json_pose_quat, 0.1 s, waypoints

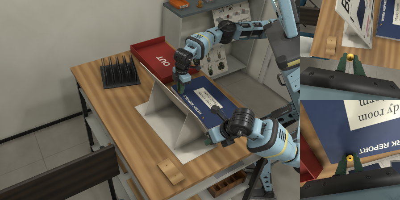R 615 48 42, 0 0 -100, -52 85 0, 20. L 496 506 179, 34 -33 -88, -84 -53 -12, 20. Base. Camera 645 1238 1020, 8 -74 -66, -99 -11 0
{"right": {"position": [0.615, 0.048, 0.042], "rotation": [0.001, 0.270, -0.963, 0.000], "gripper": 0.020}, "left": {"position": [0.496, 0.506, 0.179], "rotation": [0.061, 0.843, -0.480, 0.236], "gripper": 0.020}, "base": [0.000, 0.000, 0.000]}

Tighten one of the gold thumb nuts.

{"right": {"position": [0.615, 0.048, 0.043], "rotation": [0.000, 0.268, -0.963, 0.001], "gripper": 0.000}, "left": {"position": [0.452, 0.451, 0.199], "rotation": [0.069, 0.838, -0.495, 0.221], "gripper": 0.000}}
